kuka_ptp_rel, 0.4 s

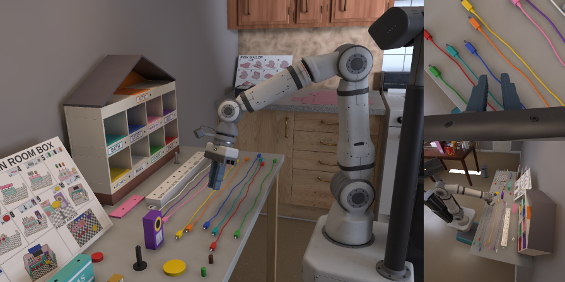R joints -24 0 118 22 50 -44, 431 234 94, 10 36 -93, 84 -54 -11, 18. Torso joints 318. Base. Camera -14 1152 562, 42 -86 -31, -90 -43 -3

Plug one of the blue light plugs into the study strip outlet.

PTP_REL {A1 -3.50, A2 3.58, A3 0.58, A4 14.38, A5 -2.54, A6 -30.23}
